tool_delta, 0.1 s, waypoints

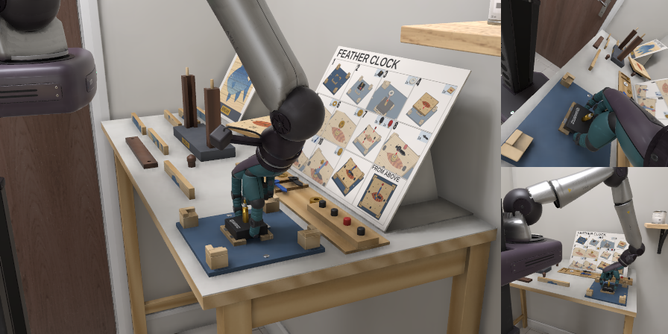R -16 378 827, -9 99 -4, -39 0 92, 32, tips 13 15 124, 13 79 125, 6 45 63, -10 43 56, -22 42 51. Base. Camera 410, -1 32 95, 100 2 0

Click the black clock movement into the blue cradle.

R500500503500500499485t503536490i506464489r501500500l501499501 B500500500
